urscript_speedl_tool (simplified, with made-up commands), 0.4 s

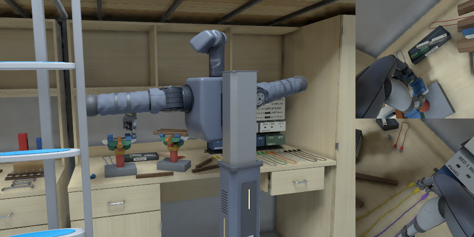R 316 321 1757, -10 96 -25, -67 12 73, 96, tips 15 -12 123, 21 106 124, 4 106 125, -13 107 122, -28 104 102. L -250 265 1575, -1 100 0, 24 0 -97, 20, tips 15 -22 124, 15 -72 125, 6 -44 70, -10 -41 63, -21 -40 57. Base. Camera 478, 0 11 99, 100 2 0

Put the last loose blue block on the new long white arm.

right: speedl(in_tool([0.000, 0.000, 0.000, 0.00, 0.00, 0.00]), a=5)
right: rq_move(0)
right: set_thumb([0.000, 0.000, 0.000])
right: set_index([0.000, 0.000, 0.000])
right: set_middle([0.000, 0.000, 0.000])
right: set_ring([0.000, 0.000, 0.000])
right: set_little([0.000, 0.000, 0.000])
left: speedl(in_tool([0.000, 0.000, -0.062, 0.00, 0.00, 0.00]), a=5)
left: rq_move(189)
left: set_thumb([0.000, 0.000, 0.000])
left: set_index([0.000, 0.000, 0.000])
left: set_middle([0.000, 0.000, 0.008])
left: set_ring([0.000, 0.001, 0.004])
left: set_little([-0.001, 0.003, 0.005])
set_base([0.000, 0.000, 0.000])
